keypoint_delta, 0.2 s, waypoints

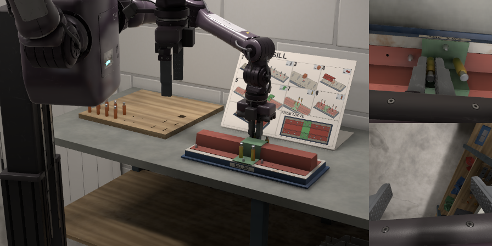R -27 344 1225, 0 100 0, 18 0 98, 110. L 215 686 1776, 1 100 0, 84 -1 -55, 11. Base. Camera 746, 0 33 94, 100 1 0

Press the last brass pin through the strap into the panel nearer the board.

R501500500 L500514500491500506509500494 B500500500
